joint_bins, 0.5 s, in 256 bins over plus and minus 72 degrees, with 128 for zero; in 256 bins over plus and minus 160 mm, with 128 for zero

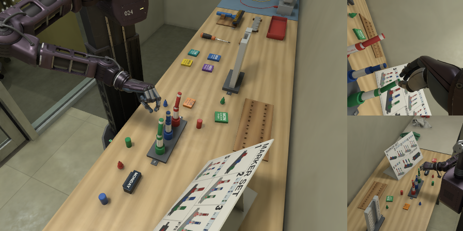R joints 76 74 -115 129 -31 -39 77, 467 -202 196, 66 -8 -75, 59 66 45, 7, tips 12 30 104, 20 50 105, 5 49 105, -8 34 55, -18 33 50. Torso joints 727. Base. Camera 872 -503 695, -49 48 -73, 68 73 2

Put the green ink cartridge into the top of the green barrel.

144 120 131 128 188 115 122 21 128 129 128 128 127 128 128 128 128 128 128 128 128 128 128 128 128 128 128
